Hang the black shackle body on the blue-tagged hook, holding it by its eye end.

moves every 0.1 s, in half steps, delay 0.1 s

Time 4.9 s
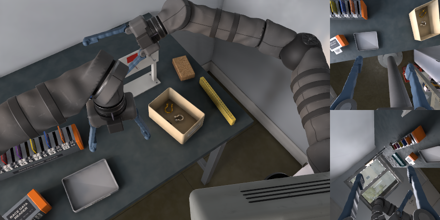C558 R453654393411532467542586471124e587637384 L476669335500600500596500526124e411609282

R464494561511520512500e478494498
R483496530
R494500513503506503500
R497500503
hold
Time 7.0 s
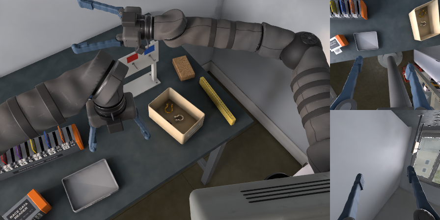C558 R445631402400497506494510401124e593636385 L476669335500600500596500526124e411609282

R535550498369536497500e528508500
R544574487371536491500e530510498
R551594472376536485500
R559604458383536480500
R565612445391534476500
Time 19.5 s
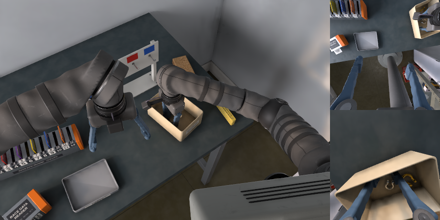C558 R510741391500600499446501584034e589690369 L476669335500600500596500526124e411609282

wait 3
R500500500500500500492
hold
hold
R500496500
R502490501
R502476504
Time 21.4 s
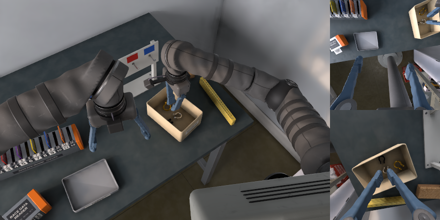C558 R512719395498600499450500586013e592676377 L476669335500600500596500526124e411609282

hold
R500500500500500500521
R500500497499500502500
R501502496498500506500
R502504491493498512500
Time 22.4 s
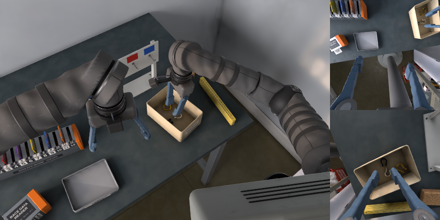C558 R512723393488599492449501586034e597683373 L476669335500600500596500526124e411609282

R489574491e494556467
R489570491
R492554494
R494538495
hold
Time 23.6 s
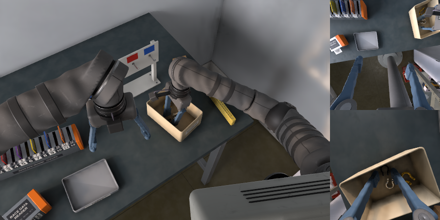C558 R510738391485598491448500585034e595692368 L476669335500600500596500526124e411609282

R500506500
R500510500
R498512499
R497514500
R497514500
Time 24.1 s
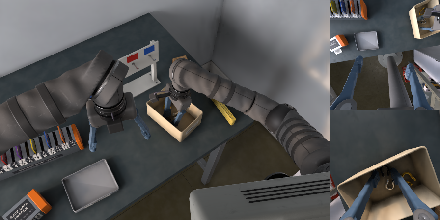C558 R509739391485598491449500586034e595694367 L476669335500600500596500526124e411609282

R498512499
R498508499
hold
hold
R498504499500500500479
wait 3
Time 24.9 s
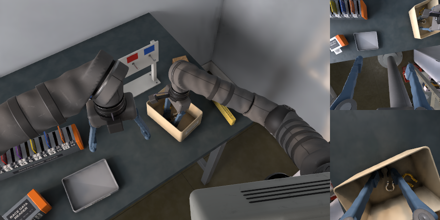C558 R509741391485599492449500586034e595694366 L476669335500600500596500526124e411609282

hold
R500502500
hold
hold
R500504500500500500492
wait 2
R502500501
R502494501
R505478504
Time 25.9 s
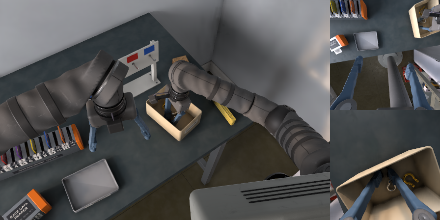C558 R509741391485598492449499586019e595694366 L476669335500600500596500526124e411609282

R507458503
R511436506
R512418507e509454530
R514410508498502499500e509448533
R511408512497506500500e511446532
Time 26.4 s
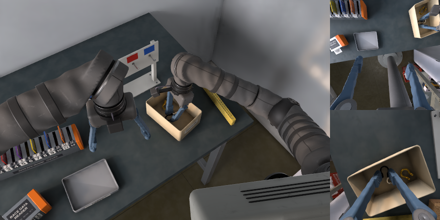C558 R511728392484598492449499586019e597687371 L476669335500600500596500526124e411609282

R507420513495514506500
R501436518494522511500
R494452521493532515500
R490464525492538519500
R486472527494542521500
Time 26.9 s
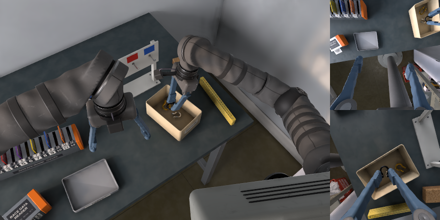C558 R511716395476597491464499593019e600681374 L476669335500600500596500526124e411609282

R486476527492544522500
R486476527495544522500e521520486
R486476527497546523500
R485476529498546524500
R485476529500544523500
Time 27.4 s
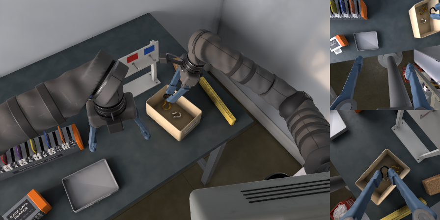C558 R508711401460592498494499600019e605684372 L476669335500600500596500526124e411609282

R486474530501544524500
R486474530502544522500
R486476530504544524500
R486474530505544522500
R487476528505544522500e506530479
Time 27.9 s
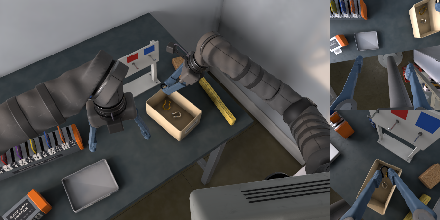C558 R505706407448584513524500597019e608688369 L476669335500600500596500526124e411609282

R488474531508544522500
R489476530510544523500
R488474531511546522500
R489476530512546520500
R488474531513546518500
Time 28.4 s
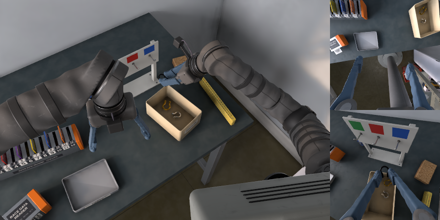C558 R503701413444575535553500585019e608694365 L476669335500600500596500526124e411609282

R489476530515544517500
R491474531516544518500
R490474528517542517500
R491476527516540515500
R492480522514534511500
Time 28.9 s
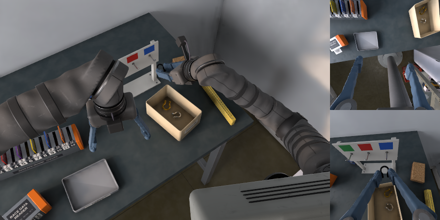C558 R501696419450564558576500566019e602699362 L476669335500600500596500526124e411609282

R495484516511526509500
hold
hold
hold
hold
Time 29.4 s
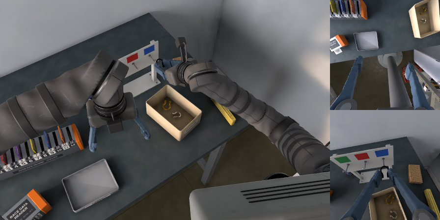C558 R500694421454559567582500557019e598701360 L476669335500600500596500526124e411609282

hold
R497502503
R495504509502500501500
R489510517505498504500
R484514520508498506500
R481518523509498508500
R481518523511498509500
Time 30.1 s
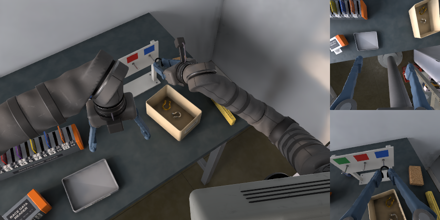C558 R499696423453556568582500557019e599702360 L476669335500600500596500526124e411609282

R484518523512498510500
R485518521514500511500
R486516520515500510500
R487516516515500510500
R490514512514500508500
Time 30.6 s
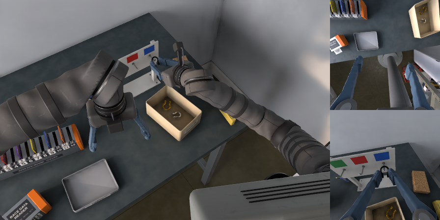C558 R495699428450547572582500557019e601704357 L476669335500600500596500526124e411609282

R491512511511498509500
R494508508509498508500
R496508505
R497504503
hold
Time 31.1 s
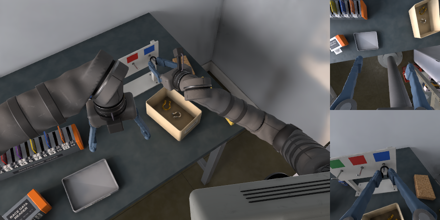C558 R494701430447540575582500558019e602706355 L476669335500600500596500526124e411609282

hold
hold
R500502500500502500521
hold
hold
hold
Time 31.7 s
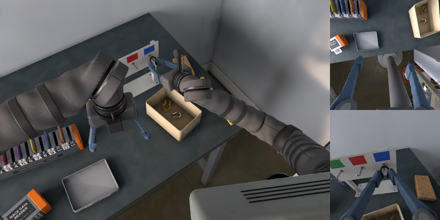C558 R494701430447539575582500557023e602706355 L476669335500600500596500526124e411609282

hold
hold
hold
hold
hold
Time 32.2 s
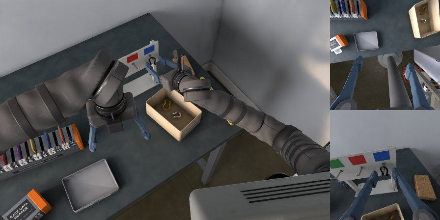C558 R494701430447539575582500557040e602706355 L476669335500600500596500526124e411609282

hold
R503498497500500500504
R506496492
R513492484500500500535
R519486474
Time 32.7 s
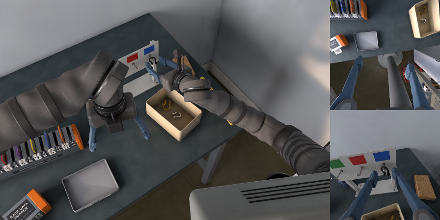C558 R494701429447539575582500557041e603706355 L476669335500600500596500526124e411609282

R526480464500500500540
R532476454500500500518
R534476455
R530480460
R521484471
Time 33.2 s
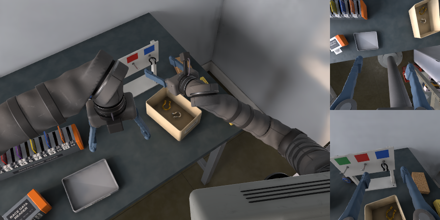C558 R500697421447539575582500557090e607708352 L476669335500600500596500526124e411609282

hold
hold
hold
hold
hold
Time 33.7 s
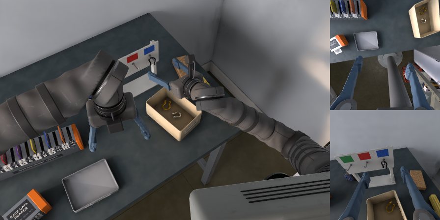C558 R502696419447539575582500557090e608708351 L476669335500600500596500526124e411609282

hold
hold
hold
hold
hold
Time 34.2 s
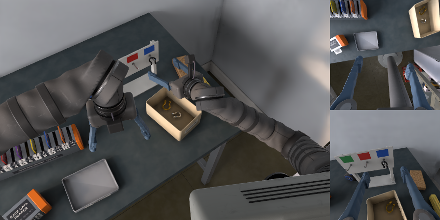C558 R502696419447539575582500557090e608708351 L476669335500600500596500526124e411609282

hold
hold
hold
hold
hold
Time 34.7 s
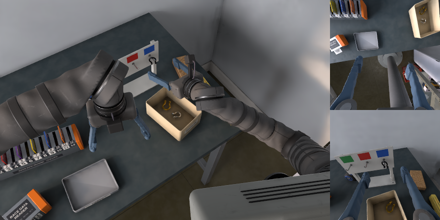C558 R502696419447539575582500557090e608708351 L476669335500600500596500526124e411609282

hold
hold
hold
hold
hold
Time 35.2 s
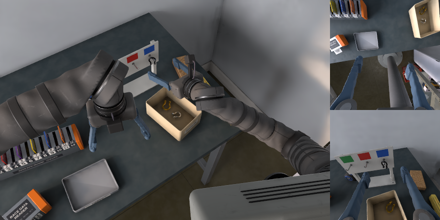C558 R502696419447539575582500557090e608708351 L476669335500600500596500526124e411609282

hold
hold
hold
hold
hold
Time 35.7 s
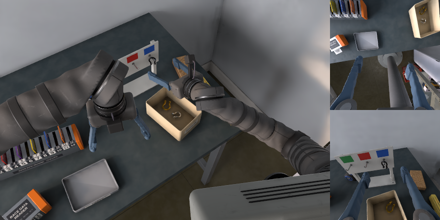C558 R502696419447539575582500557090e608708351 L476669335500600500596500526124e411609282

done
